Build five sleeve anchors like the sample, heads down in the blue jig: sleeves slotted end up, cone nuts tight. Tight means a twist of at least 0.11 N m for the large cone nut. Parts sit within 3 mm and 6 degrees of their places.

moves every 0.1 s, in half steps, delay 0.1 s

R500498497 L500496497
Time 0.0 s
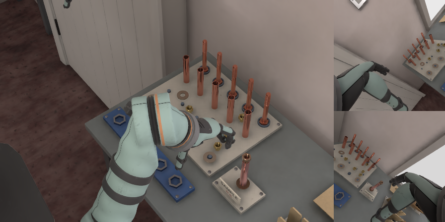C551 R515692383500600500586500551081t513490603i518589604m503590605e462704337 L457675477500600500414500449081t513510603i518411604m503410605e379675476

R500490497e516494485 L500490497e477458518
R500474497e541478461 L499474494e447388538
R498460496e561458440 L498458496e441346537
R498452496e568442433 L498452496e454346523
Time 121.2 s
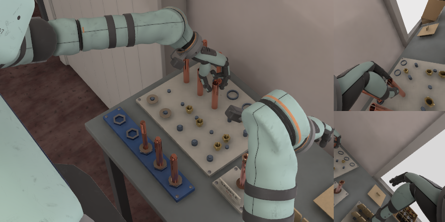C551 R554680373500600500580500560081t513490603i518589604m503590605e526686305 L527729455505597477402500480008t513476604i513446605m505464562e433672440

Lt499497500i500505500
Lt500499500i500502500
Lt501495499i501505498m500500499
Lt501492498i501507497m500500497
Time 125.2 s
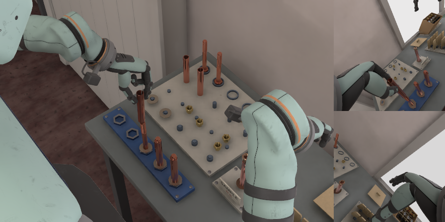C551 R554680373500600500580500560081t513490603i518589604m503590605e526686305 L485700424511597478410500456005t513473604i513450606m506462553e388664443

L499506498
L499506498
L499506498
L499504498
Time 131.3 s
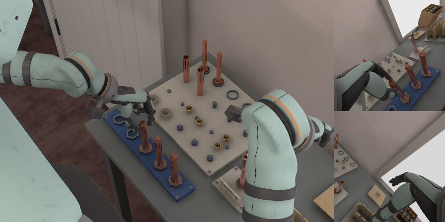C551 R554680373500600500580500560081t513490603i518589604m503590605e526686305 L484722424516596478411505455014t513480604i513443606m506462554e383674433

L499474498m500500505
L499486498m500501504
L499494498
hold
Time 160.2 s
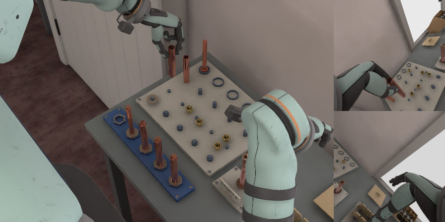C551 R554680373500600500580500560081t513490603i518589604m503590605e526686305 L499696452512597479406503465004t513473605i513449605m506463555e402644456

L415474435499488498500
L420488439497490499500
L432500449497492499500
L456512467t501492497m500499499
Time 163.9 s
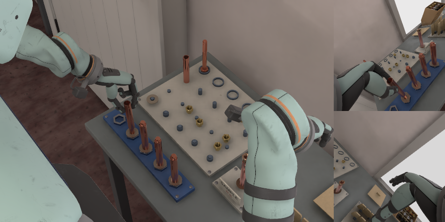C551 R554680373500600500580500560081t513490603i518589604m503590605e526686305 L476722435514596478410503456005t513473605i513449605m506463556e380654445

L501512497
L499506498
L498502497
hold
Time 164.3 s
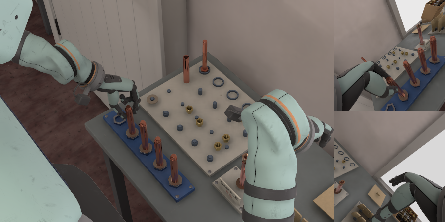C551 R554680373500600500580500560081t513490603i518589604m503590605e526686305 L476726435514597478411503455005t513473605i513448605m506463557e381657444

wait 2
L501496497t500498499i500502499
Lt500501500i500501500
L501494497i500499500
L499492498t500502500i500498500
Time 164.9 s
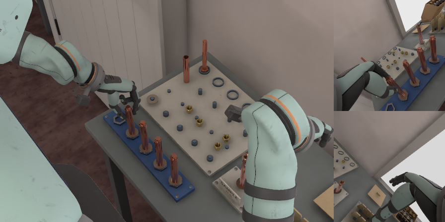C551 R554680373500600500580500560081t513490603i518589604m503590605e526686305 L476726435514597478411503455006t513474605i513448605m506463557e381657444

L499488498t500502500i500497500
L499482498t500503500i500497500
L501466497t500506500i500494500m500500502
L500454496
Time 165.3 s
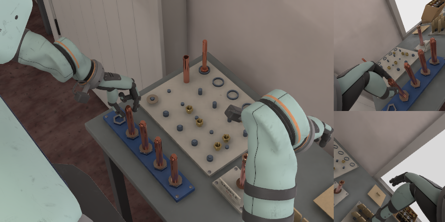C551 R554680373500600500580500560081t513490603i518589604m503590605e526686305 L476723435514597478411503455010t513476605i513445605m506463557e381656444

L498460497
L499474498m499500504
L501484497
L501492497
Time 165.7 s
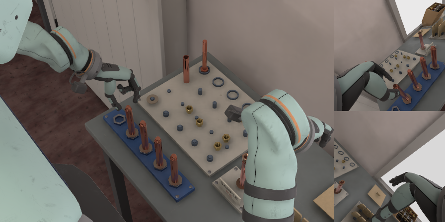C551 R554680373500600500580500560081t513490603i518589604m503590605e526686305 L476717435514597478411503455016t513481605i513440605m505463560e380650446

hold
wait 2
Lt500503500i500496501m500500504
Lt500512501i502487502m500497518
Lt500522500i504478500m499479536
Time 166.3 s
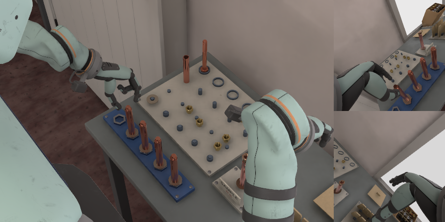C551 R554680373500600500580500560081t513490603i518589604m503590605e526686305 L476716435514597478411503455018t513482605i513438606m505464564e380650446

Lt500525499i506477498m499458539
Lt500520498i505485498m500451526
Lt500512498i504491498m502467509
Li502496499m502481501
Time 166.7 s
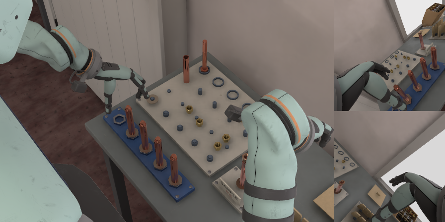C551 R554680373500600500580500560081t513490603i518589604m503590605e526686305 L476716435514597478411503455077t513508604i519414605m504422606e380650446

hold
L499496498t500498501i500505501m500504500
L503486501t500492501i500511501m500511499
L509476509t500489501i500514501
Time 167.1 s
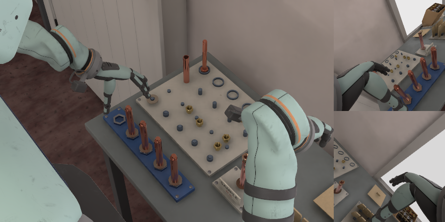C551 R554680373500600500580500560081t513490603i518589604m503590605e526686305 L476716435514597478411503455081t513510604i520414605m505415606e380650446

L526470527504496500500t500488501i500512500m500511500
L544470546507490501500i500511499m500512500
L557474560509488500500t500494499i500511499m500512500
L563480568509486500500t500497498i500512500m500512500
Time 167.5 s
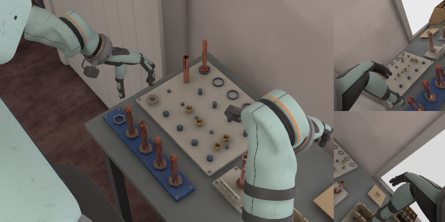C551 R554680373500600500580500560081t513490603i518589604m503590605e527686305 L483710443515597482413504451054t513496606i520430605m505429605e384648449

L567484570510486501500t500494499i500511500m500511500
L567488570512486500500t500489499i500504500m500505500
L567494570512484500500t500488500i500504500m500505500
L568498572512484500500t500488500m500502500e573516507
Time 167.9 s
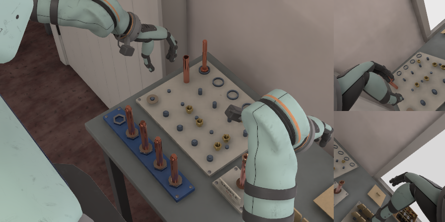C551 R554680373500600500580500560081t513490603i518589604m503590605e526686305 L498708460515598490418507443036t513489604i520440605m505440605e397652452

L568500572512486500500t500499500m500503500e578514504
L567502570511486503500t499500500m500501500
L563508568511486503500t500499500i500499500
L558514562510486501500t500495500i500501500m500501500
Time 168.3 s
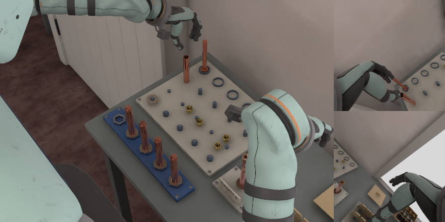C551 R554680373500600500580500560081t513490603i518589604m503590605e526686305 L513709476514599499425510435028t513484604i520442605m505443605e414656453

L543518545507492501500t500498500i500500501m500499500
L527520528t500498500i500501500m500501500
L511516512t500499500m500499500
L501512502
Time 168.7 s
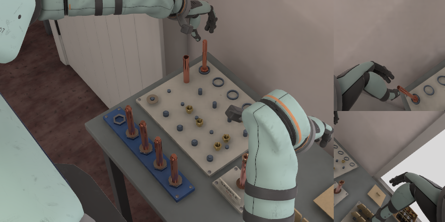C551 R554680373500600500580500560081t513490603i518589604m503590605e526686305 L521714486513599503428512432025t513481604i520443606m505443605e427658451

hold
L498500497t500499500i500499500
hold
hold
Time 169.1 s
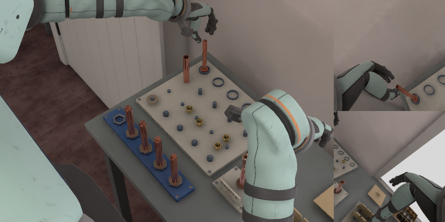C551 R554680373500600500580500560081t513490603i518589604m503590605e526686305 L521715486514599503428512432024t513480605i520443605m505442605e428659450

L499508498500498500500
L499520498
L500532496
L499538498
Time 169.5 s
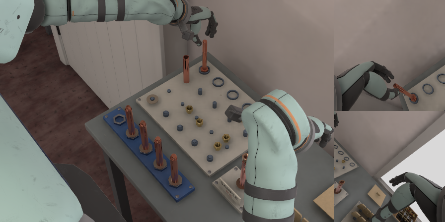C551 R554680373500600500580500560081t513490603i518589604m503590605e526686305 L521719486514599503428512431024t513479605i520442605m505442605e429660449

L499530498
L499518498
L500506496
hold
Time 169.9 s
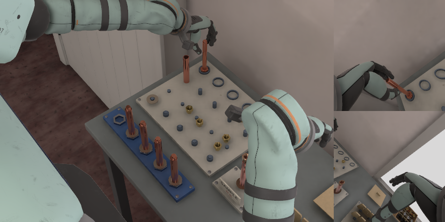C551 R554680373500600500580500560081t513490603i518589604m503590605e526686305 L521725486513599503428512431024t513479605i520442605m505442605e431663447

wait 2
Lt500495500i500505500m500505500
hold
L499496498t500495500i500505500m500505500
Lt500495500i500505500m500505500
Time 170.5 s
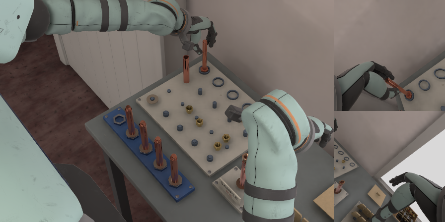C551 R554680373500600500580500560081t513490603i518589604m503590605e526686305 L521725486514599503428512431018t513476605i520445605m505445605e431663447

Lt500496500i500505500m500505500
Lt500496500i500505500m500505500
Lt500495500i500505500m500505500
Li500505500m500505500
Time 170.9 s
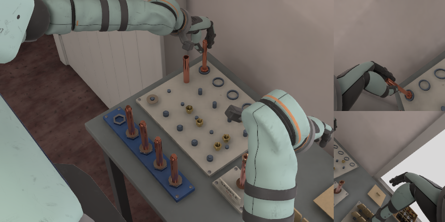C551 R554680373500600500580500560081t513490603i518589604m503590605e526686305 L521725486514599503428512431008t513471605i520451605m505451605e431663447

Lt500499500i500501500m500501500
Lt500495498i499502498m500502498
Lt500491496i499504498m500503497
Lt501488496i499505498m500505497
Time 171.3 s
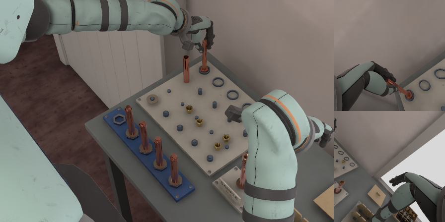C551 R554680373500600500580500560081t513490603i518589604m503590605e526686305 L521725486514599503428512431006t513471605i520452606m505453606e431663447

hold
Lt501490497
hold
hold
L499484498
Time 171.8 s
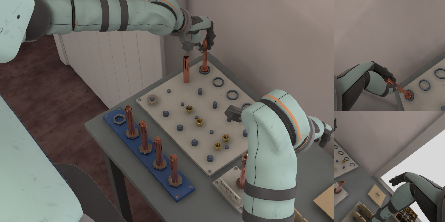C551 R554680373500600500580500560081t513490603i518589604m503590605e526686305 L521725486513599503428512431003t513469604i521453605m506453605e431663447

L498470497
L497448495
L492426493
L482410485e466462526
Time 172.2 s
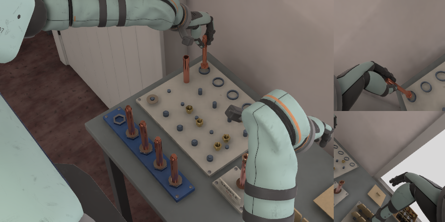C551 R554680373500600500580500560081t513490603i518589604m503590605e526686305 L521720486514599503428512431003t513469604i521453605m506453605e429661449

L470404475e456456527
L457410464e445460524
L445422455e437462519
L432440449
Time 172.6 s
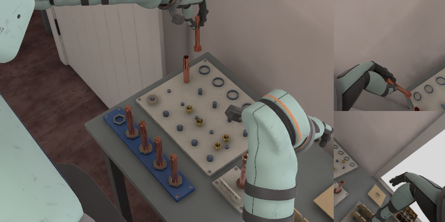C551 R554680373500600500580500560081t513490603i518589604m503590605e526686305 L515701481514599504428513431003t513469604i520453605m506453605e418653454

L424458442
L419478438
L417492434
L418508436
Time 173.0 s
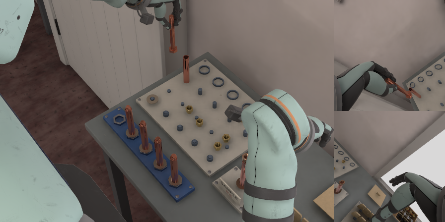C551 R554680373500600500580500560081t513490603i518589604m503590605e526687305 L499691469514599504429513431003t513469604i520453605m506453605e402646455

L419522438501502502500
L422536438
L427546443
L434558448
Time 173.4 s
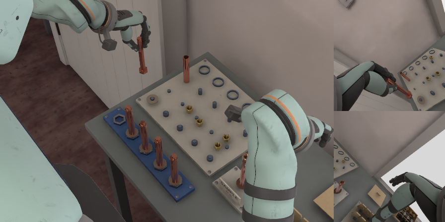C551 R554680373500600500580500560081t513490603i518589604m503590605e526686305 L482696456514599505428513432003t513469604i521453605m506453605e386643452

L442570454
L458574466e474536473
L474572478e486538478
L486556487
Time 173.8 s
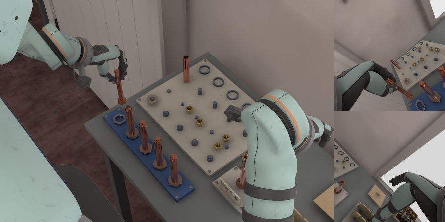C551 R554680373500600500580500560081t513490603i518589604m503590605e526686305 L470711447514599504428513432003t513469604i521453605m506453605e377648446

L494534494
L498516497
L500506496
hold
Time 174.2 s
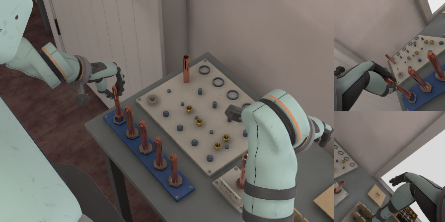C551 R554680373500600500580500560081t513490603i518589604m503590605e527686305 L468721446513599504428513432003t513469604i521453605m506453605e377654443

L499498498
hold
hold
hold
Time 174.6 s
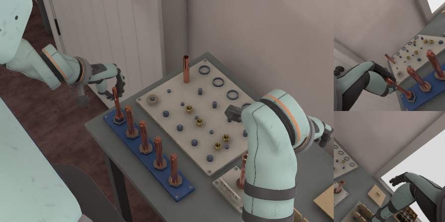C551 R554680373500600500580500560081t513490603i518589604m503590605e526686305 L468722446513599504428513432003t513469604i521453605m506453605e377654443

L498500497500496500500
L498502497500494500500
L498502497500496500500
L498504497
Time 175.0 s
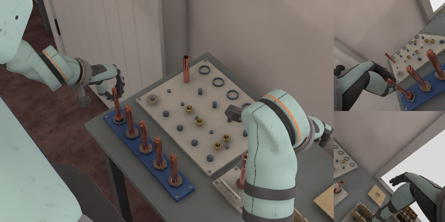C551 R554680373500600500580500560081t513490603i518589604m503590605e526686305 L467722446513599504429512430003t513469604i521453605m506453605e377656442

L500504496
L501504497
L499502498
L499500498
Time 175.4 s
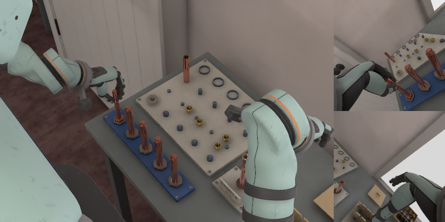C551 R554680373500600500580500560081t513490603i518589604m503590605e526686305 L467724446513599504430512430003t513469604i521453605m506453605e377657441

hold
L500498496
hold
hold
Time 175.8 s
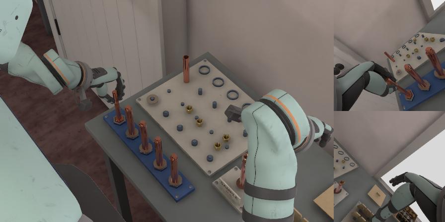C551 R554680373500600500580500560081t513490603i518589604m503590605e527686305 L467725446513599504430512430003t513469604i521453605m506453605e377657441

L499498498
L499500498
hold
L501498497
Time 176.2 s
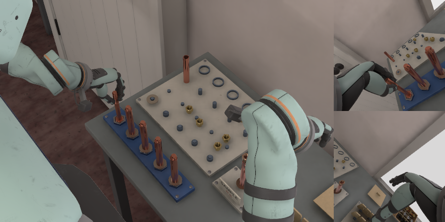C551 R554680373500600500580500560081t513490603i518589604m503590605e527686305 L467725446513599504430512430003t513469604i521453605m506453605e377658441

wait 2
Lt501493498m499504499
Lt500498499i500501499m500501499
L498496497t500501500i500499500m500499500
L498494497t500501500i500498500
